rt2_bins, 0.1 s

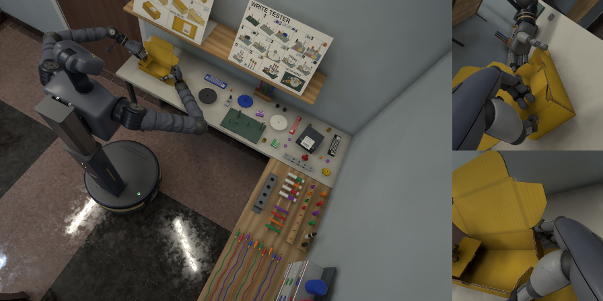R 558 -80 841, 2 88 -47, 100 -3 -2, 96, tips 14 -13 123, 20 110 122, 4 105 125, -12 101 121, -28 101 104. L 556 94 861, 23 -32 -92, 3 95 -32, 16, tips 16 -34 122, 23 -67 124, 6 -63 122, -10 -41 64, -21 -40 57. Base. Camera -424 -790 2324, 42 9 -90, 44 -89 12

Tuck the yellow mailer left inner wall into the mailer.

0 128 128 128 128 128 128 0 128 128 128 128 128 128 128 128 128 128 128 128 128 128 128 128 128 124 135 130 127 255 128 128 129 128 130 128 128 129 129 128 128 128 128 128 128 128 128 128
